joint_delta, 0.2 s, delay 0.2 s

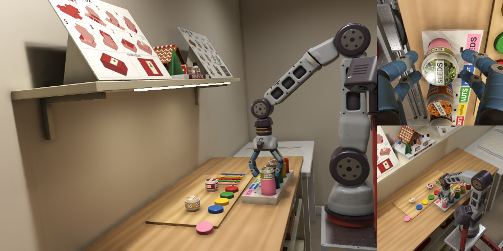R joints 3 -9 138 1 51 0, 597 -14 115, 0 1 -100, 100 -6 0, 65, tips 18 -41 147, 18 40 147, -18 41 146, -18 -41 147. Torso joints 329. Base. Camera 376 1289 467, 37 -92 -11, -93 -37 -9

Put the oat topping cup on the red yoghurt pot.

R495478461500561506501t500499500i500501500m500500500r500499500
